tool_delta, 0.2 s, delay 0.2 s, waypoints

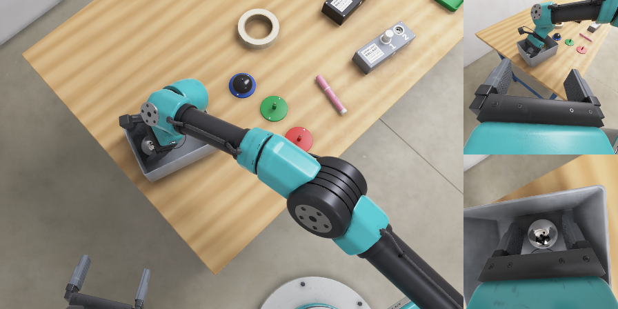R -223 952 299, -57 76 -29, -46 -1 89, 70. L -210 706 -5, 18 28 94, 97 12 -22, 94. Camera 977, -1 96 27, 100 2 0

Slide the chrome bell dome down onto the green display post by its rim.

R499500502500500500455
